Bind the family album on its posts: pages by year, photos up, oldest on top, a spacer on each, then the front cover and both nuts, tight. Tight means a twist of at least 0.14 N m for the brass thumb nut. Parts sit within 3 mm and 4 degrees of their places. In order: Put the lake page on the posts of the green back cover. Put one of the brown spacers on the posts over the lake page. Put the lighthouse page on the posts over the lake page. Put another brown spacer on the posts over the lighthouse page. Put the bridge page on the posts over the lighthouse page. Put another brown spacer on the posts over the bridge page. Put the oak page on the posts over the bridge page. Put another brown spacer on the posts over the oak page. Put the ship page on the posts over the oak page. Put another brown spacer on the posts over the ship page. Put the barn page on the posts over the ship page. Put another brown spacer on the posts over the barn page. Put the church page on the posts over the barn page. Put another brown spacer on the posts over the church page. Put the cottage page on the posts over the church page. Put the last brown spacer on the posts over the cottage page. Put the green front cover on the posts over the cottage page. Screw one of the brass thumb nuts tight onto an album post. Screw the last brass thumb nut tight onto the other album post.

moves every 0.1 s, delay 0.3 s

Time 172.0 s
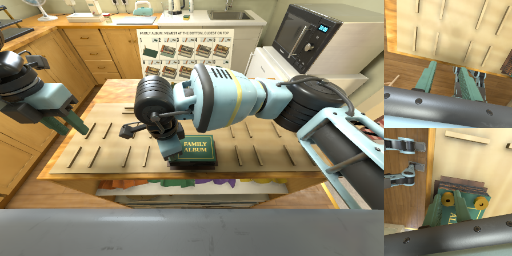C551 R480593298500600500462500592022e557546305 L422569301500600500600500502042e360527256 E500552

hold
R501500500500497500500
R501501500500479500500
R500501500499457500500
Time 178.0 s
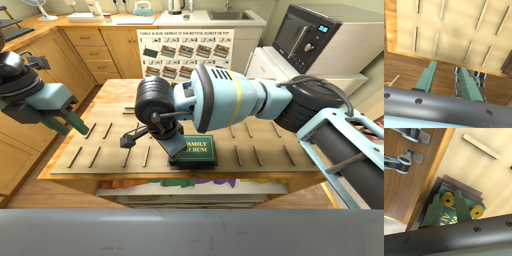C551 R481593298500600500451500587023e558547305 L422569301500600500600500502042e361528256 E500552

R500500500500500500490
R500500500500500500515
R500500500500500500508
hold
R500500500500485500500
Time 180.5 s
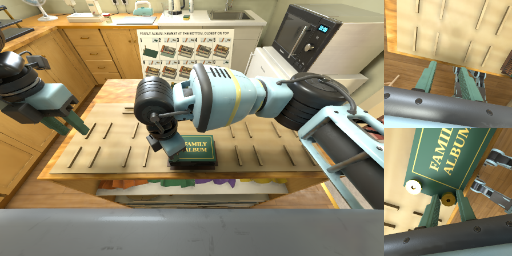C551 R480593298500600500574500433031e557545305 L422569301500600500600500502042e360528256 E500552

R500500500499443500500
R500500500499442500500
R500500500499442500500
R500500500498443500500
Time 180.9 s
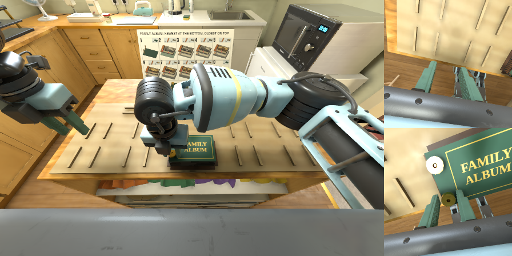C551 R480593298500600500599500512031e557545305 L422569301500600500600500502042e360528256 E500552

R500500500499454500484
R500500500500476500500
R500500500500493500500
hold
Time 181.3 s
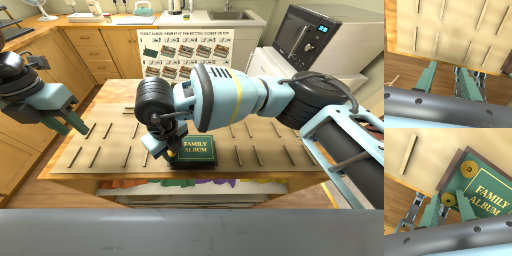C551 R480593298500600500557500582031e558544305 L422569301500600500600500502042e360528256 E500552

R500500500500511500500
R500500500501533500500
R500500500501551500500
R500500500501557500500
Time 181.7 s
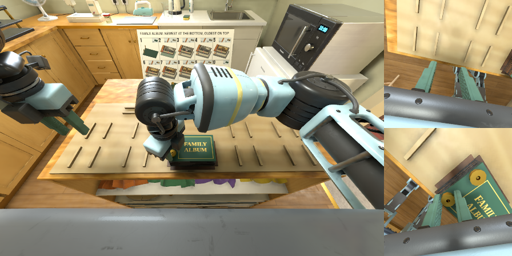C551 R480593298499600500548500588024e558544305 L422569301500600500600500502042e360528256 E500552

R500500500501557499500
R500500500502557499500e499497500
R500500500502558499500
R500500500502557500500
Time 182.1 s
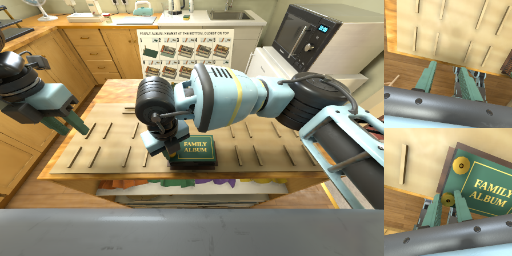C551 R480593298500600500597500523024e558545305 L422569301500600500600500502042e360528256 E500552

R500500500501557500500
R500500500501558500500
R500500500502557500500
R500500500502557500500
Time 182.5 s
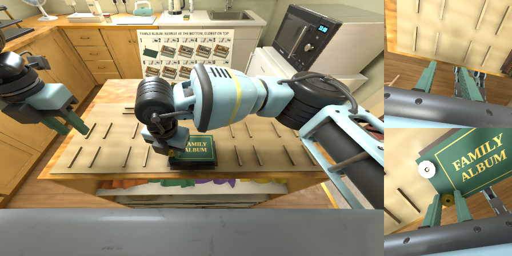C551 R481593298500600500587500450024e558545305 L422570301500600500600500502042e360528256 E500552

R500500500502557500500
R500500500502558500500
R500500500502558500500e501498500
R500500500502558500500
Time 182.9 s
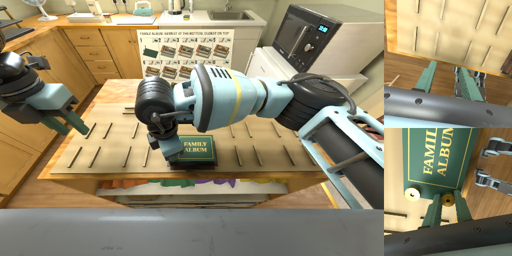C551 R481593298500600499520499402024e558546305 L422570301500600500600500502042e360528256 E500552

R500500500502557500500
R500500500502557500500
R500500500502558499500
R500500500502557499500
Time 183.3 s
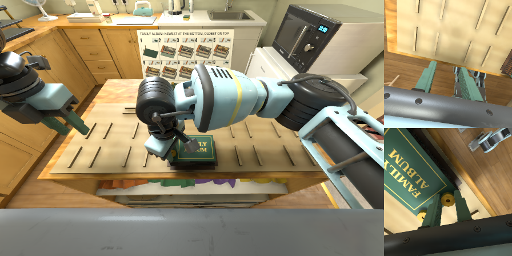C551 R481593298500600499439499421024e558546305 L422570301500600500600500502042e360528256 E500552

R500500500501557499500
R500501500501558500500
R500501500502558500500
R500501501501557499500e498498500
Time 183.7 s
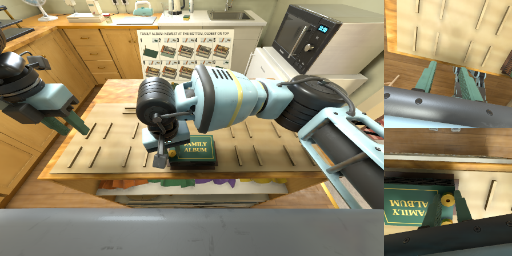C551 R481593298499600500400499495024e558547305 L422570301500600500600500502042e361528256 E500552

R500501500501557500500
R500501500501550500500
R500500500501530500500
hold
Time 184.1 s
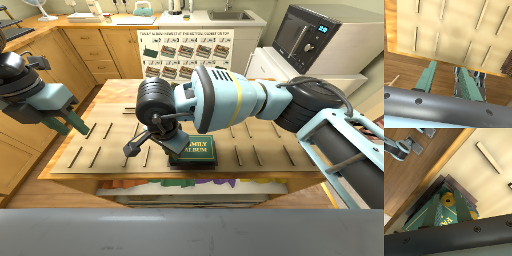C551 R481593298499600500438500579024e558547305 L422570301500600500600500502042e361528256 E500552

hold
R500500500500500500500
hold
R500500500500500500514
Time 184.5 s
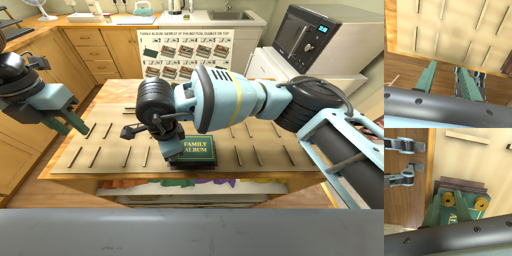C551 R480593298499600500461500592024e558547305 L422570301500600500600500502042e361528256 E500552

R500500500500500500507
hold
hold
R500500500500487500500
R500500500499464500500
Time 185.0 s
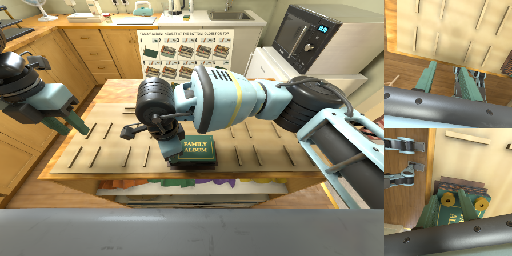C551 R480593298499600500461500592031e558547305 L422570301500600500600500502042e360528256 E500552

R500500501499448500500
R500500501499443500500
R500500500499441500500
R500500500498441500500
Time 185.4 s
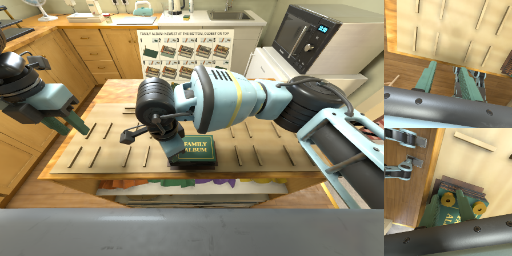C551 R480594298499600500432500574031e558547305 L422570301500600500600500502042e360528256 E500552

R500500500498441500500
R500500500499441500500
R500500500499441500500
R500500500499442500500
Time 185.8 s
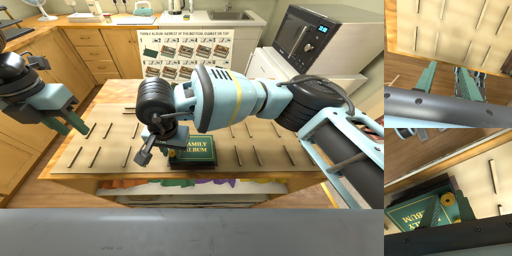C551 R481594299500600499401500485031e558546305 L422570301500600500600500502042e360528256 E500552

R500500500498442500500
R500500500498442500500
R500500500499441500500
R500500500499441500500
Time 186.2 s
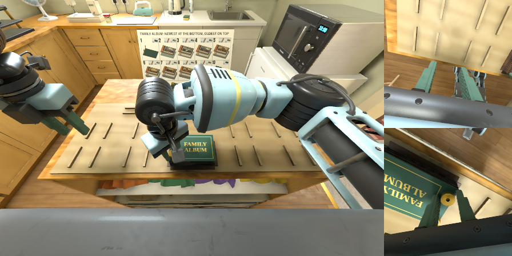C551 R480594298500600500439500421031e558546305 L422570301500600500600500502042e360528256 E500552

R500500500499441500500
R500500500498441500500
R501500501498442500500
R501500501498442500500
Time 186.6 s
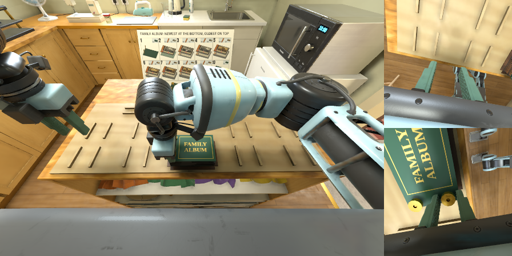C551 R480594298500600500522500402031e557545305 L422570301500600500600500502042e360528256 E500552

R500500500499454500485
R500500500500477500500
hold
hold
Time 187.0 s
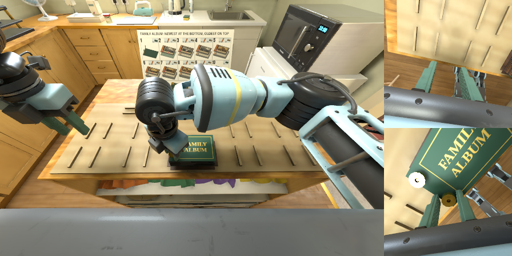C551 R481594299500600500588500452031e558545305 L422570301500600500600500502042e360528256 E500552

R500500500500512500500
R500500500501532500500
R500500500501546500500
R500500500501550500500
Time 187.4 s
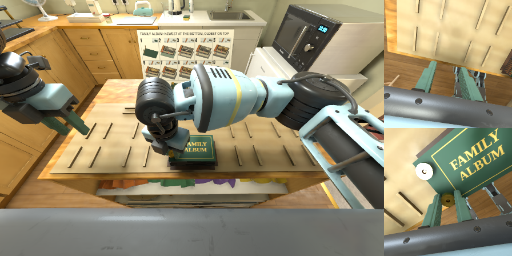C551 R481594299500600500592500461024e558545305 L422570301500600500600500502042e360528256 E500552

R500500500502551500500
R500500500502552500500
R500500500502552500500
R500500500502551500500
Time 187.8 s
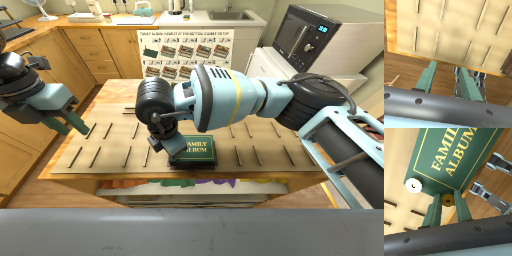C551 R481594298501600499548499412024e558545305 L422570301500600500600500502042e360528256 E500552

R500500500502550500500e500498500
R500500500502551500500
R500500500502551500500
R500500500502551500500
